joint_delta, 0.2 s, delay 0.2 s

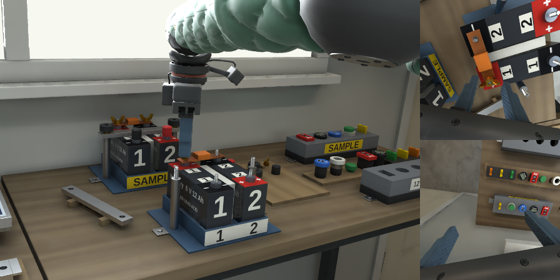R joints 119 59 -99 114 -70 99 -124, 661 -301 343, 0 0 -100, 0 100 0, 110. L joints 111 57 -115 98 100 -81 77, 798 408 134, 0 0 -100, -63 77 0, 38. Torso joints 570. Base. Camera 250 1044 400, 59 -76 -29, -78 -63 6

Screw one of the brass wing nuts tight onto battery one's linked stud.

R500500500501499499500500 L516497477500511511999500 T501 B500500500
